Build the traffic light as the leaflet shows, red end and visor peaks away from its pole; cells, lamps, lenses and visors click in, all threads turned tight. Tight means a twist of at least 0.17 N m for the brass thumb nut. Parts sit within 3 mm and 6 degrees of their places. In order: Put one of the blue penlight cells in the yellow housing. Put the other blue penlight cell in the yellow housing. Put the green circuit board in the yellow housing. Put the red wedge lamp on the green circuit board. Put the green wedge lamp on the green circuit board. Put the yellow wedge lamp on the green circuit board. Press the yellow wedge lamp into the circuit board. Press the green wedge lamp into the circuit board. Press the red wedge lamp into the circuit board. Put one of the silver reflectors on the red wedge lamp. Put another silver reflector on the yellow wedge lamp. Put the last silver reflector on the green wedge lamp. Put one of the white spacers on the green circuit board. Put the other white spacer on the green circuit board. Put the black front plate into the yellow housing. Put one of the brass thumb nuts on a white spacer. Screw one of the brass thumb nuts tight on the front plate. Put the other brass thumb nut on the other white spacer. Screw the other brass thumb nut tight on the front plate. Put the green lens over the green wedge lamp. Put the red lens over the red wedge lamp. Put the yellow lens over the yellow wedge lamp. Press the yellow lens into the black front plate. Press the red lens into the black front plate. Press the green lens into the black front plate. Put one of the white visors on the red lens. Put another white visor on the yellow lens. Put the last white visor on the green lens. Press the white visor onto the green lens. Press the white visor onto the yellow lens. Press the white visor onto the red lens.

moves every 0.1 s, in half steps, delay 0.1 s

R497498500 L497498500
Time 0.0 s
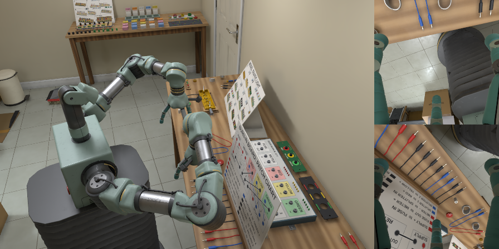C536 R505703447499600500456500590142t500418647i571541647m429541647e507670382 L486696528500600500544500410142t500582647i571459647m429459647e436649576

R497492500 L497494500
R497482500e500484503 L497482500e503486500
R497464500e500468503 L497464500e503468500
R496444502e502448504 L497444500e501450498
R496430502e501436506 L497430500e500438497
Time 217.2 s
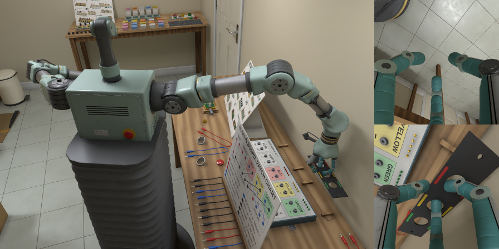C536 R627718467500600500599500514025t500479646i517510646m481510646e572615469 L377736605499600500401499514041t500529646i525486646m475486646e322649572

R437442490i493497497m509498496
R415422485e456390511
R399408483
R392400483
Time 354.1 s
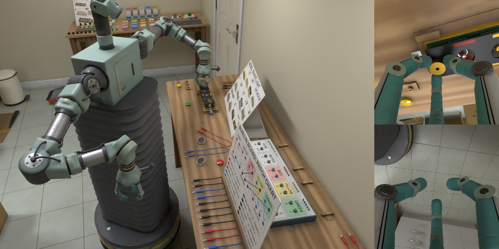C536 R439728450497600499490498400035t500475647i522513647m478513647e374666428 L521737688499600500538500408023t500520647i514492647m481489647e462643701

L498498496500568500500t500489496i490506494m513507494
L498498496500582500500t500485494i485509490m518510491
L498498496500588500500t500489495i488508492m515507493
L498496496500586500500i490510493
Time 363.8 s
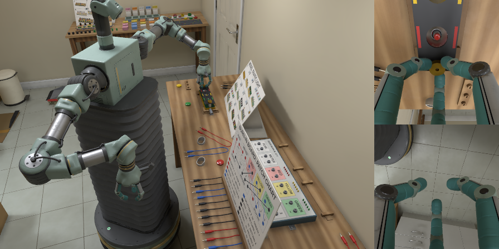C536 R439728450497600499490498400035t500475647i522513647m478513647e374666428 L521737687500600500419500441018t500516646i512491646m479494646e462642701

Lt500486493m526501489
hold
Lm527500488
Li486515489m528499488
L500496503500500500500t500490495i488510493m521503491
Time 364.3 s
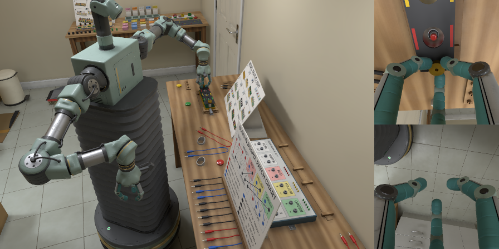C536 R439728450497600499490498400035t500475647i522513647m478513647e374666428 L521737687500600500416501446018t500515646i512491646m480494646e462642701

Lt500496499i496504498m507500498
L502496501499500502500t500501500i501500500m499500500
Lt500502500i502499500m498499500
Lt500503499i502499499m497497500
Lt500503499i503498500m497497500
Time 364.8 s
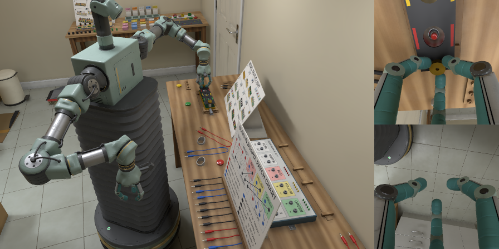C536 R439728450497600499490498400035t500475647i522513647m478513647e374666428 L521737687500600500416500446023t500519647i514490646m477494647e462642701

Lt500508500i508497501m496494500
Lm500495500
Li506498500m502496500
Lt500501500
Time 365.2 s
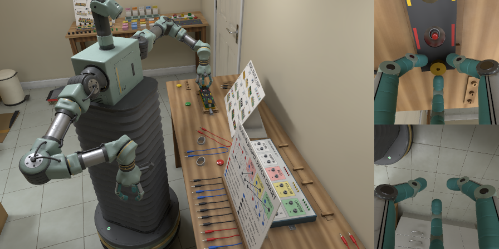C536 R439728450497600499490498400035t500475647i522513647m478513647e374666428 L521737687500600500416500446036t500526646i521487647m475488647e463642701

Li502500500
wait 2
L497496500500496500500
L497496500500490500500m500499500
L497496500500478500500
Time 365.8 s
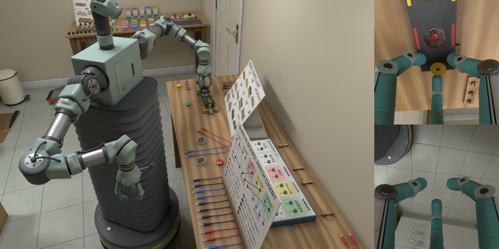C536 R439728450497600499490498400035t500475647i522513647m478513647e374666428 L521737687500600500416500445037t500527646i523487647m477487647e463642701

L497498500500460500500
L497498500500422500500
Re502502501 L498498499500386500500e497508500
L498498499500358500500
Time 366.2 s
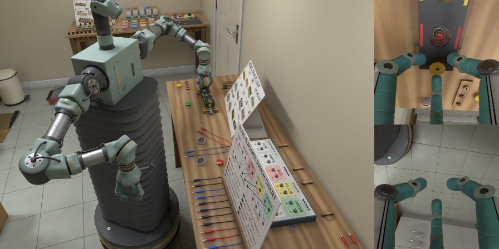C536 R439728450497600499490498400035t500475647i522513647m478513647e374666428 L521737687499600500432499427037t500527646i523487647m477487647e463642701

L498496499501346498500
L497498500500340500500
L496498499500346500500
L497498500500384500500
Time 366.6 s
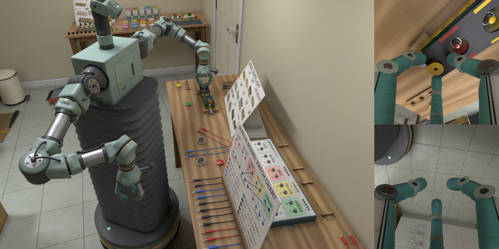C536 R439728450497600499490498400035t500475647i522513647m478513647e374666428 L521737687500600500504500400037t500527646i523487647m477486647e462643701

L498496499500430500500
hold
hold
hold
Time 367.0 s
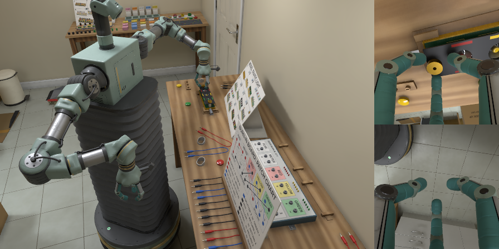C536 R439728450497600499490498400035t500475647i522513647m478513647e374666428 L521737687500600500542500409037t500527646i523487647m477486647e462643701

hold
L498498503501500498500t500496500i496502500m504502500
L498498506t500495500m504503500
Lt500495500i496502500m504503500
Lt500495500i496503500m505503500
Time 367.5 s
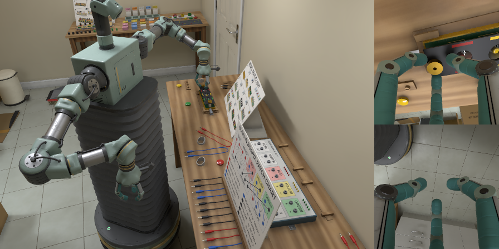C536 R439728450497600499490498400035t500475647i522513647m478513647e374666428 L521737687500600500543500410031t500523646i521488647m479488647e462643701

L498498503t500495500i496503500m505502500
Lt500495500i496503500m502501500
Lt500495500i495502500m500500499
L499498502500504500500t500499500i499500500m502501499
